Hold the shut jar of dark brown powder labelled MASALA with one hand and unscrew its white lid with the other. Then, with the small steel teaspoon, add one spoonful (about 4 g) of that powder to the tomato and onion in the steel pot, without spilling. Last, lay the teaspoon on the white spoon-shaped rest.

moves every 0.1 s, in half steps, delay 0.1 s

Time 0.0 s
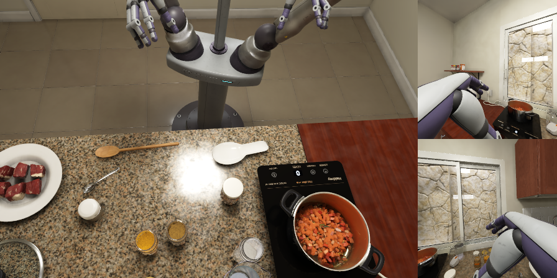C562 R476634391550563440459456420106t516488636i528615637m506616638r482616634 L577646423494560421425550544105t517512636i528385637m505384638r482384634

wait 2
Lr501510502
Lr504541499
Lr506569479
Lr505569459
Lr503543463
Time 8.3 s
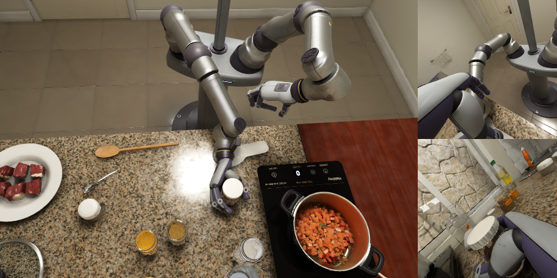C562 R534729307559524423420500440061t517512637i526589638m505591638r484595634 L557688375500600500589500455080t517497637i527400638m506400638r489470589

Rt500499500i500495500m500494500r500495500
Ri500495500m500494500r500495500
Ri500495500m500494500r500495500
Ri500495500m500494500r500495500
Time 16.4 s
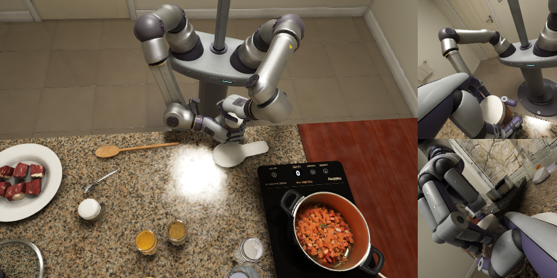C562 R542722379587518546547500412021t517525634i524565635m506559636r487569632 L531707375500600500574500433055t517487637i526414638m505416638r489471580

R500498500500502500500 L500500500500496500500r500501495
R500498500500504500500 L500500500500490500500r500501495
R500498500498506499500 L501500498500484500500
R501500498498510501500 L499500498500478500500r500500496
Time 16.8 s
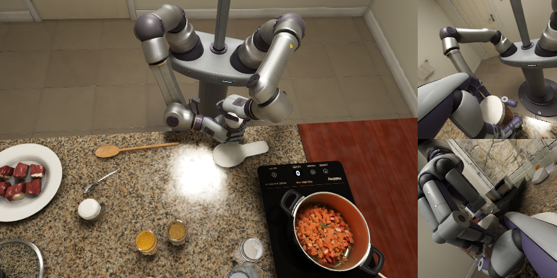C562 R542722379588518545546500411020t517525634i524565635m506559636r487569632 L531707375500600500576500435055t515487637i526414638m505416638r489473574

R502498499499514502500 L499500498500472500500
R502498499500516500500 L499498498500468500500t510460490i498521496r500499498
R502500499498518499500i499487496r500495498 L499498498500462500500t513460490m500523492
R502500499498522501500 L499498496500454500500t517460490m500524492
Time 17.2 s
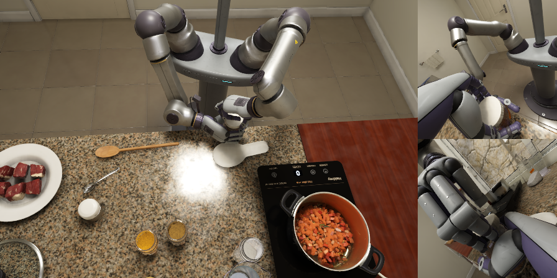C562 R542722378590518539539500408018t516526634i524564635m506557636r487568632 L531707375500600501586500449055t507486636i526415638m505415638r489473571

R501500496498528501500 L500498494498446499500
R501500496498530501500t505526494r500496498 L500498494498442499500t522459491
R501498496498534501500 L499498496498436499500
R500498494500534500500 L501498498500434500500
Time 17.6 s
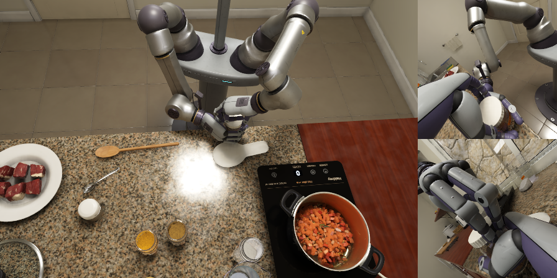C562 R542722377595518526526500403017t516527634i524564635m506557635r487568632 L531707374500600500598500481055t514487637i526415638m506416638r489472570

R498498493500532500500 L499498502500432500500t504458489m500519493
R499500491499532502500 L499498502500432500500
R500498494499532502500 L501498502499430498500t501458489m500518494
R500498494500530500500 L502500501499430498500
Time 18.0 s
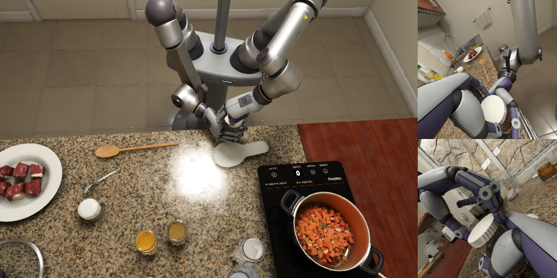C562 R542722375598518502502499400017t517527634i524564635m506556635r487568631 L531707374500600501595500530055t522488637i526415638m506418637r489472570

R500498494500528500500 L500498500499436498500t500458490
R500498494499526502500m500496498r499497499 L501500498499440498500
R499498496499524502500 L501498498498444499500
R501498496500524500500 L499498498498446499500t499458490
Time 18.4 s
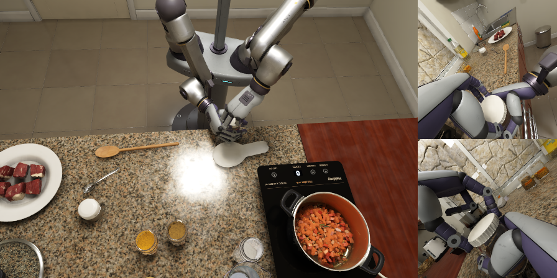C562 R542722372597518482481500402017t518527634i524564635m506556635r487567631 L532706374500600500570499571055t522488637i526415638m506418637r489472570

R501498496499524502500 L499500498500448500500
R501498498499526502500 L499498498500444500500
R501498498499528502500 L499498496498436499500
R501500498498530501500 L499498496498432499500
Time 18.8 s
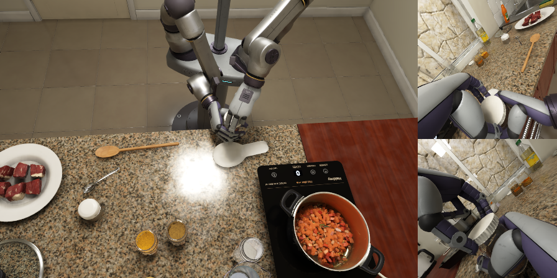C562 R541722371592518465464501407017t518527634i524564635m506556635r487567631 L531706374500600501537499593055t519489637i526415638m505418638r489472570

R501498496498532501500 L501498496498434499500
R501498498499532502500 L501498496498432499500
R501498498499532502500 L499498496499432498500
R500500500498532501500 L499500496499432498500
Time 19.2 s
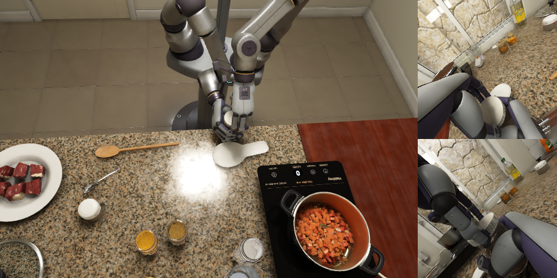C562 R540722368582518446445501417017t518527634i524564635m505556635r487567631 L532706374499600500488499599055t516489637i525416638m506418638r489472570

R500500500498532501500 L501498496498432499500
R500498500499532502500 L501498496498432499500t507456490i499518496
R499498502499532502500 L499498496499432498500
R498498501498532501500 L499498498501432498500t510456490
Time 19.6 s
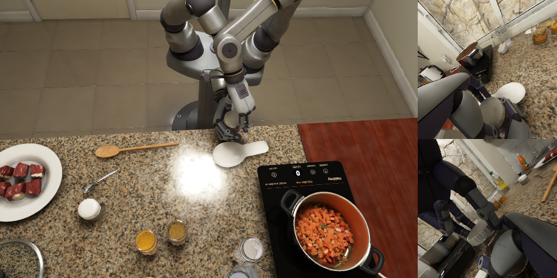C562 R539722367568518429428501431017t518527634i524564635m506556635r487567631 L532706374499600500441499581055t512489637i525417638m505418638r489472570

R498500501498532501500 L499500498501432498500
R499500504498532501500 L499500498499434498500
R497498503498532501500t501526493m500497499r499498500 L499500498499432498500
R499498504499528504500t499527493i499485495r500501502 L499500498501438498500t511457489
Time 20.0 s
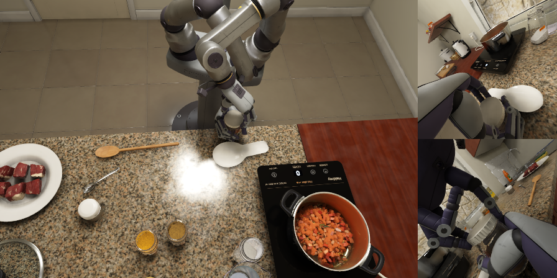C562 R536722366550518416414501449016t518527634i524565635m506555635r487566631 L532706374500600500410500543055t513489637i525416638m506417638r489472570

R499498502499526504500 L497500497500446500500
R501498502498522501500 L497500497500456500500
R501498502496516501500r500498500 L498502499500468500500
L498500499500480500500
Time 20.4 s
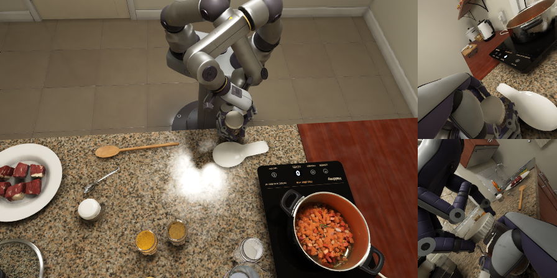C562 R535722365534520408406501465015t513528634i524565635m505555635r487567632 L533705374500600500400500504055t516487637i526414638m506416638r489472570

R503498505498504501500t505527493 L499496498t508459490i498522495m500521493
L497492497
Rt506527493r500498500 L499490498
L497492497
